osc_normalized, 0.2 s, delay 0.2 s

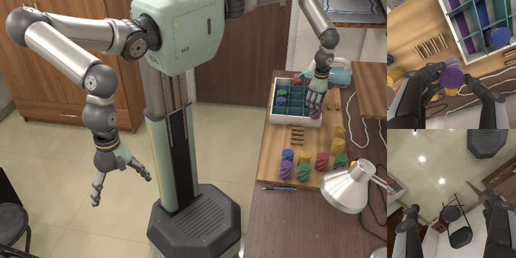R 420 -523 1187, 0 0 -100, 0 100 0, 126, tips 0 -75 145, 23 74 147, 0 74 147, -23 74 147. L 373 479 936, 1 0 -100, -10 99 0, 44, tips 0 32 145, 23 -20 146, 0 -30 147, -23 -19 147. Base. Camera 1081 -758 1880, -63 47 -61, 64 76 -7

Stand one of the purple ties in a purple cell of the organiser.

[-0.002, 0.002, 0.001, 0.000, 0.000, 0.000, -1.00, 0.000, 0.000, 0.000, 0.000, 0.000, 0.000, 0.000, 0.000, 0.000, 0.000, 0.000, 0.000, -0.108, 0.117, -0.080, 0.005, 0.006, -0.001, 0.53, 0.000, 0.000, 0.000, 0.000, 0.000, 0.000, 0.000, 0.000, 0.000, 0.000, 0.000, 0.000, 0.000, 0.000, 0.000]
